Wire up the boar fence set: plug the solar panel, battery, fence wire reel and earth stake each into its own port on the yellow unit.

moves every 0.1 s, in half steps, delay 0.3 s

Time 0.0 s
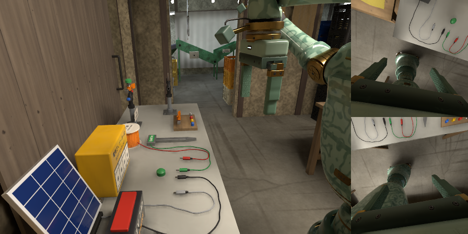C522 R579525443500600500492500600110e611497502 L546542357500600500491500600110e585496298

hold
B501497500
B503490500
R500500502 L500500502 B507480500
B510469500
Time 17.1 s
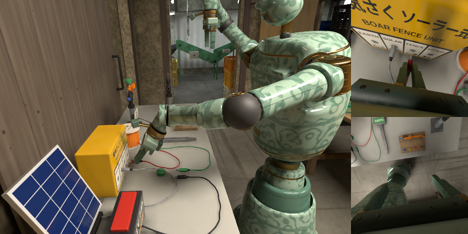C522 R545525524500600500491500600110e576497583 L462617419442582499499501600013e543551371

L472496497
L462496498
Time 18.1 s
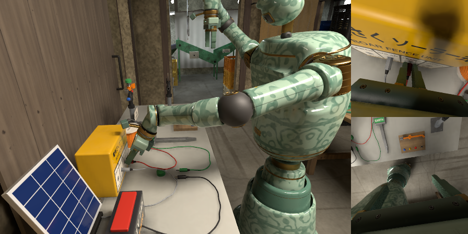C522 R545524524500600500491500600110e576497583 L454617419444583499499501600013e540552379

hold
L502500500
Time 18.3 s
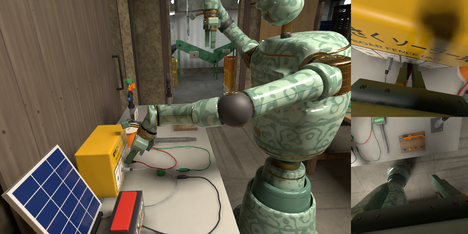C522 R545524524500600500491500600110e576497583 L454617419444583499498501600013e540552378

L504500500
L512502499502500502500e503494488
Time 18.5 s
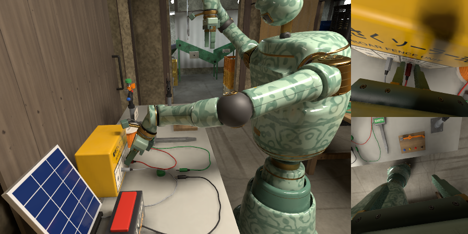C522 R545525524500600500491500600110e576497583 L454617420444583499498501600024e540552378

L524502501
L532502501500500502500
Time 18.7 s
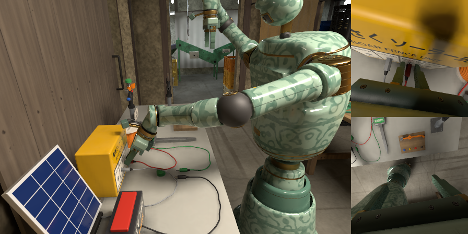C522 R545525524500600500491500600110e576497583 L454617420443582499499501600024e540552378

L534506501500500502500
L528506501
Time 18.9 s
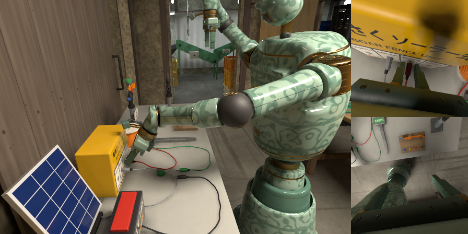C522 R545525524500600500491500600110e576497583 L455618420443582499498500600024e541552377

L520504499500500502500
L512502501
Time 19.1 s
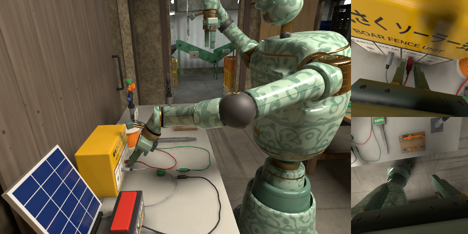C522 R545525524500600500491500600110e576497583 L458618420442581499498500600024e542551374

hold
hold
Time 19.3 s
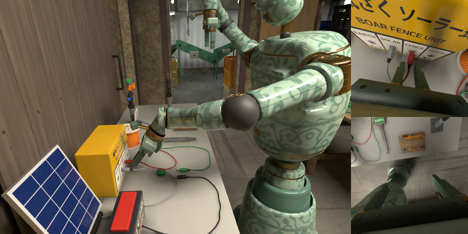C522 R545525524500600500491500600110e576497583 L461619420441581499498500600024e543552372

L500498500500500500476
hold
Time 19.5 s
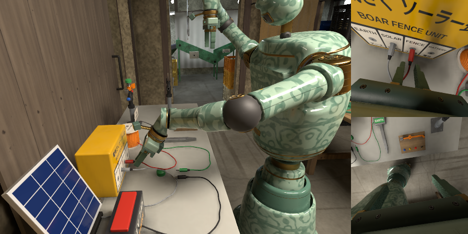C522 R545525524500600500491500600110e576497583 L463619420441581499499500600024e543552371

hold
hold
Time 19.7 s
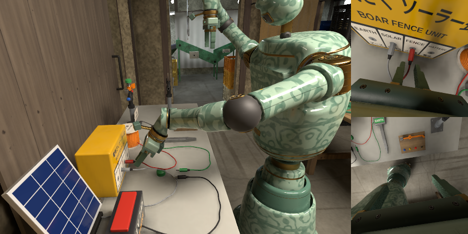C522 R545525524500600500491500600110e576497583 L463619420441581499499500600024e543552371

hold
hold
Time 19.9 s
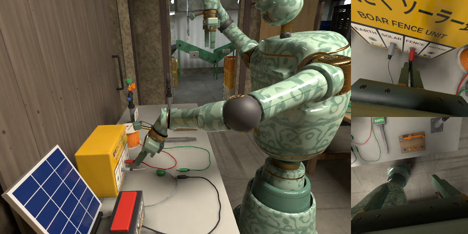C522 R545525524500600500491500600110e576497583 L463619420441581499499500600006e543552371

L494498500
L486498499
L478498499
L472500499
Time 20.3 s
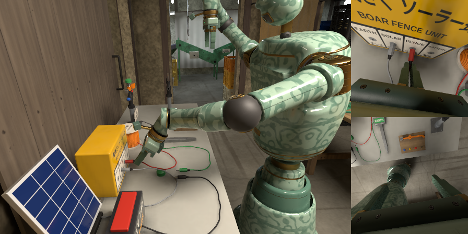C522 R545525524500600500491500600110e576497583 L463619420441581499499500600006e543552371

L476500499
hold
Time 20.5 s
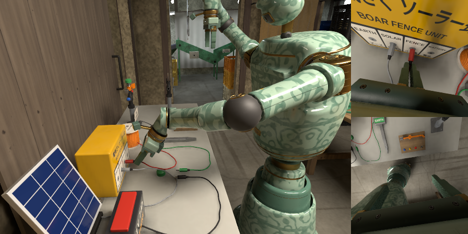C522 R545524524500600500491500600110e576497583 L462619420442581499499500600006e543552371

hold
L486500499
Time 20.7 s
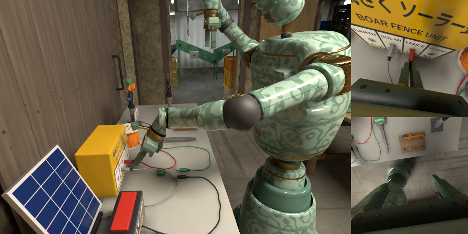C522 R546524524500600500491500600110e576497583 L462619420442582499498500600006e543552372

L496500498
L502500500
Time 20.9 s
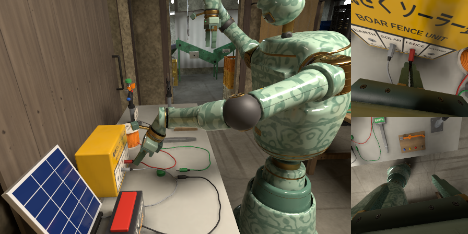C522 R546524524500600500491500600110e576497583 L462619420443582499498500600006e543552373

L504500502
L504500502
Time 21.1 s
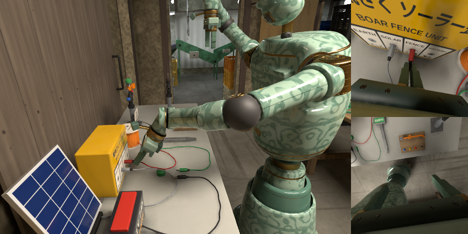C522 R545524524500600500491500600110e576497583 L462619420442581499498500600006e543552372

hold
hold
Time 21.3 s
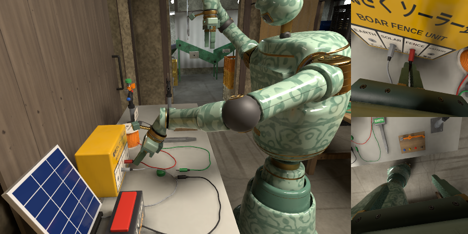C522 R545525524500600500491500600110e576497583 L462619420441581499498500600006e543552371

hold
L502500502500500500528
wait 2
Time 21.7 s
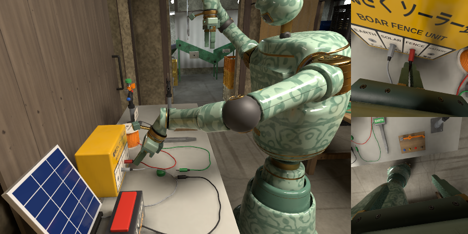C522 R545525524500600500491500600110e576497583 L462619420441580499498500600006e543552371

hold
L502496498
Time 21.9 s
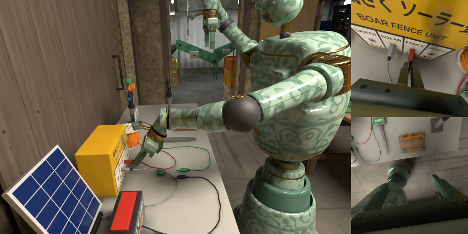C522 R545525524500600500491500600110e576497583 L462619420441580499498500600024e543552371

L512482500
L526470499e505476478
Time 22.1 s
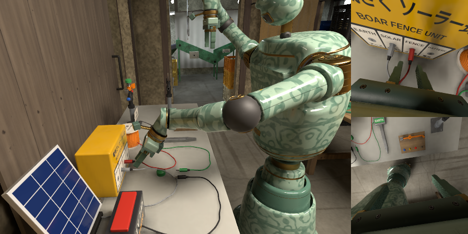C522 R545525524500600500491500600110e576497583 L462619420441580499498500600034e543552371

L546468494e512472463
L566476487500500498500
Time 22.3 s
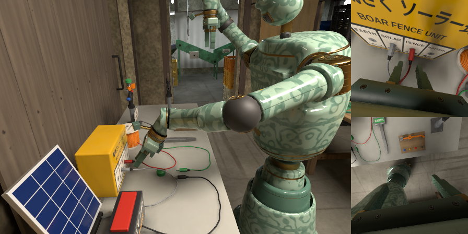C522 R545525524500600500491500600110e576497583 L463619420441580499498500600034e543552371

L583492479
L597508472500500498500
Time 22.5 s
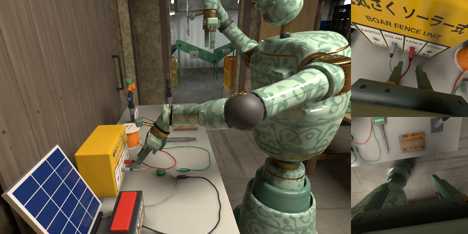C522 R545525524500600500491500600110e576497583 L466615420440580499498500600034e544550369

L603516468500500496500
L603516470e544502444
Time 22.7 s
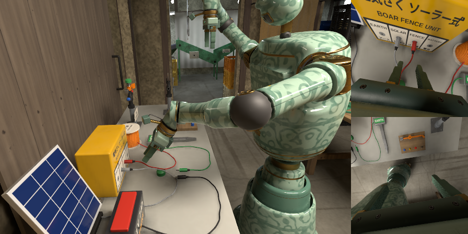C522 R545525524500600500491500600110e576497583 L474613418441581499498500600034e546548364

L597516472e542502450
L587514474500500498500e540504456
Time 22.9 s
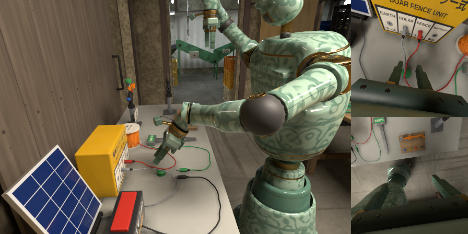C522 R545525524500600500491500600110e576497583 L484614415441581499498500600034e550548357

L565510479
L541506486
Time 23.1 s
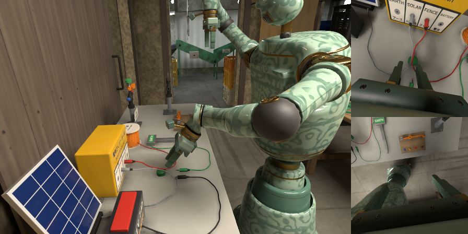C522 R545524524500600500491500600110e576497583 L495615412442581499499500600034e555548351

L522504493500500498500
L508502500
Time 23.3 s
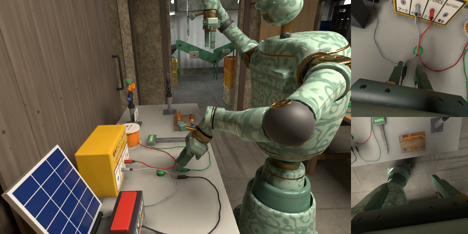C522 R545525524500600500491500600110e576497583 L504617409442582500499499600034e559549346

hold
hold
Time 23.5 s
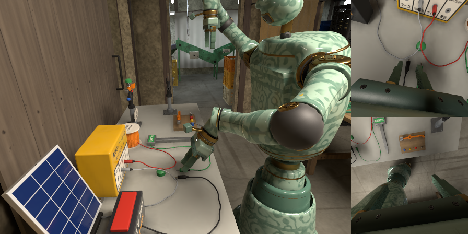C522 R545524524500600500491500600110e576497583 L507617408442582500499499600034e562549344

L496514500
L490530498
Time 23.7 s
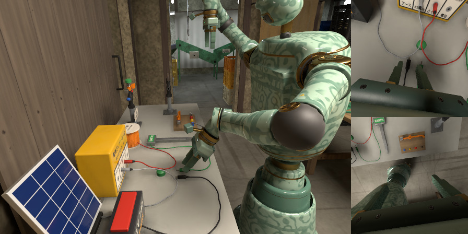C522 R545525524500600500491500600110e576497583 L508617408443582500499499600034e562549343

L488536499498500500500
L492534500
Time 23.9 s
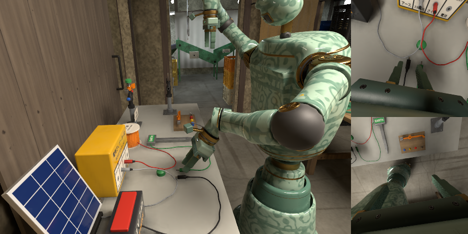C522 R545525524500600500491500600110e576497583 L507618408443582500499499600034e562549344

L496528500
L500524500
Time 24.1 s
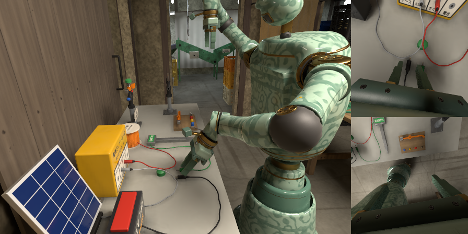C522 R545525524500600500491500600110e576497583 L506622408443582499499500600034e562551344

L500512500
hold
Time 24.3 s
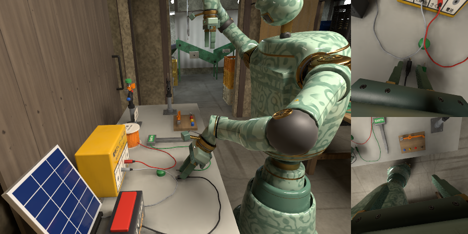C522 R545525524500600500491500600110e576497583 L505625408443582499499500600034e561553345

hold
L502498500500500500466
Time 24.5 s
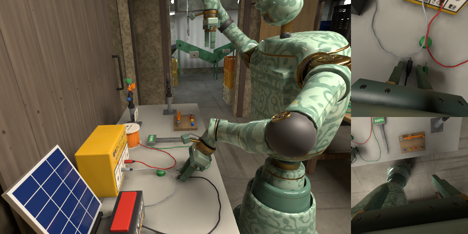C522 R545525524500600500491500600110e576497583 L505628408443582499499500600034e561555346

hold
hold
hold
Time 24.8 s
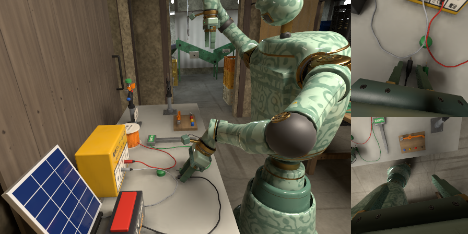C522 R545525524500600500491500600110e576497583 L505628408443582499499500600034e561555346

hold
hold
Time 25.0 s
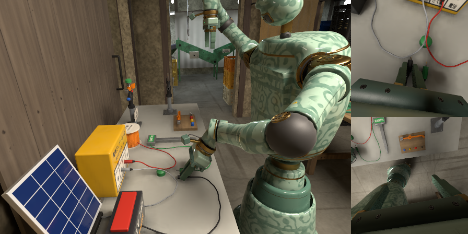C522 R545525524500600500491500600110e576497583 L505628408443582499499500600013e561555346

L500480500
L496458502e494472498
L477444517
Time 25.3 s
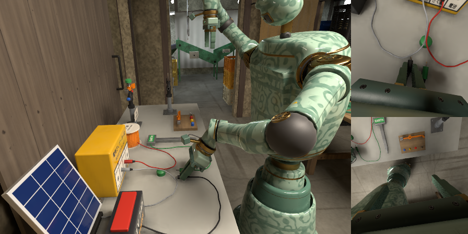C522 R545525524500600500491500600110e576497583 L505628408443582499499500600013e561555346

L455444536
L434460553
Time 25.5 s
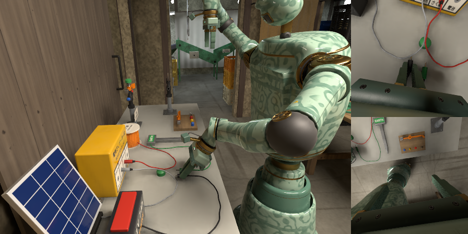C522 R545525524500600500491500600110e576497583 L505625408443582499499500600013e561554346

L422480561
L417490566
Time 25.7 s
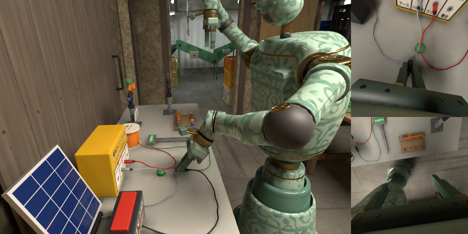C522 R545524524500600500491500600110e576497583 L502619410443582499499500600013e559551346

L417492564502500502500
L420494555e461500574
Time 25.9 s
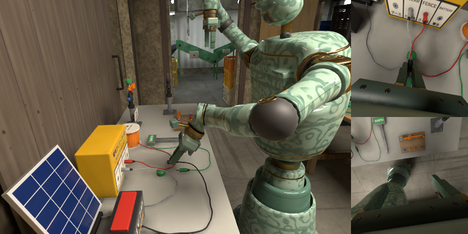C522 R545525524500600500491500600110e576497583 L494615416443582499499501600013e554548352

L422500543e469500567
L425504527
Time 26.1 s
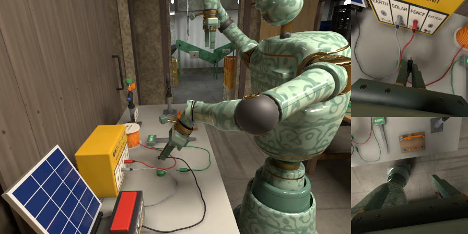C522 R545525524500600500491500600110e576497583 L485615423443582499498500600013e548549360

L431512515
L444512506
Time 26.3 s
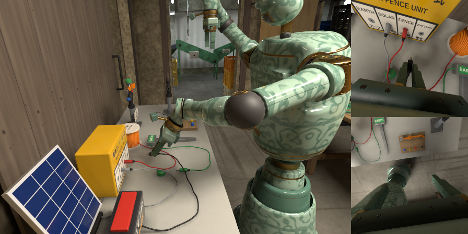C522 R545524524500600500491500600110e576497583 L476614429443582499498500600013e544549368

L462508500
L482504497
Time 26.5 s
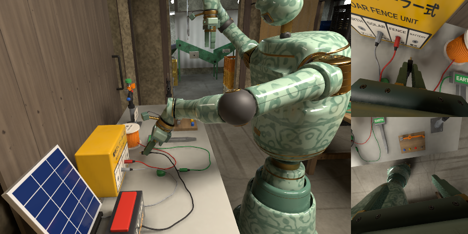C522 R545525524500600500491500600110e576497583 L468615431443582499498500600013e541549375

L494502498
hold
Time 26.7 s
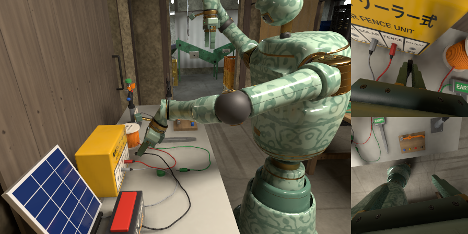C522 R545525524500600500491500600110e576497583 L463616432443582499498500600013e540551379

hold
L492500500
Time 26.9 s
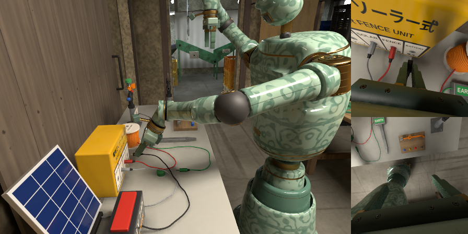C522 R545525524500600500491500600110e576497583 L461617432443582499498500600013e539552381

L484500501
L480500501
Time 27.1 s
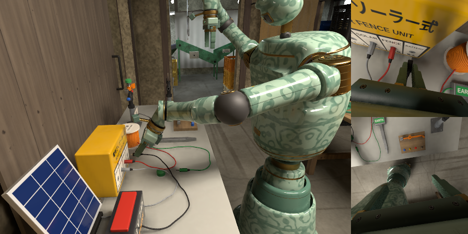C522 R545525524500600500491500600110e576497583 L461617432443582499499500600013e539552381

L482498499
L482498499
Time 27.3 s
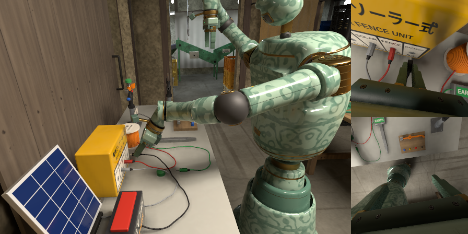C522 R545525524500600500491500600110e576497583 L460617432443582499499500600013e539552382

L478498499
L472498497
